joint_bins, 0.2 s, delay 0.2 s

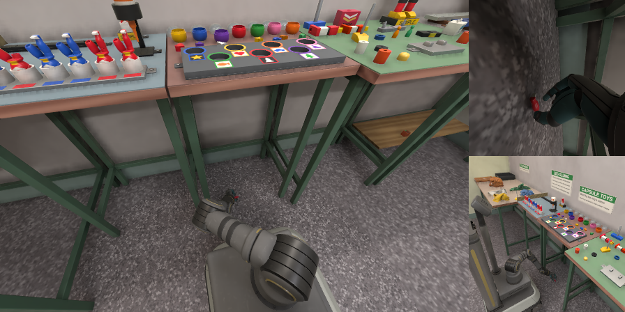R joints -42 102 -30 75 -105 24 139, 522 -6 26, 10 -59 -80, 99 9 6, 14, tips 13 20 104, 13 58 105, 5 36 62. Torso joints 8. Base. Head -15 48. Camera 16 138 978, 65 -17 -74, -26 -97 0

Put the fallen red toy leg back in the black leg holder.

129 129 128 126 129 128 127 55 128 128 128 128 128 128 128 128 128 128 128 128 128 128 128
